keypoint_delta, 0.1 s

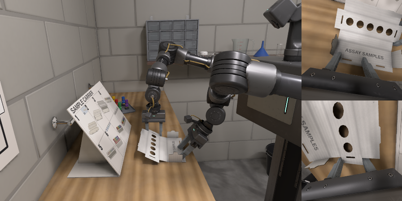R 3 467 892, 0 100 0, -100 0 5, 53. L 116 466 732, -63 78 3, 5 0 100, 63. Camera 483, -1 31 95, 100 3 0

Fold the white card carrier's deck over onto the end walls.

R503478500495501500504500500 L498506498504502505503502496
